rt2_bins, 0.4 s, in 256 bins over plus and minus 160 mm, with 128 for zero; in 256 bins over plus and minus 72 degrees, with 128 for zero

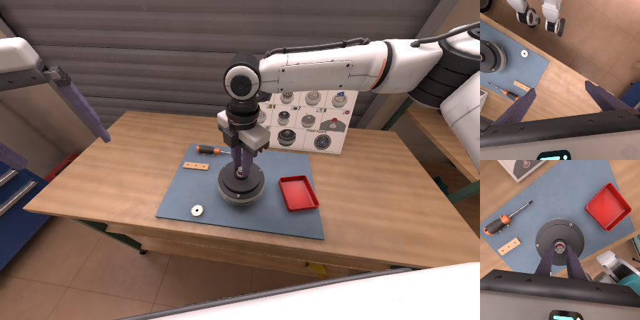R 435 -57 136, 1 0 -100, -83 -55 -1, 28. L 420 300 289, 0 0 -100, -40 92 0, 128. Base. Head -8 49. Camera 147 -11 510, 65 -9 -75, -14 -99 0

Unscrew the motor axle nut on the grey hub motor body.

0 128 128 128 128 129 94 255 128 128 128 128 128 128 0 128 128 128 128 128
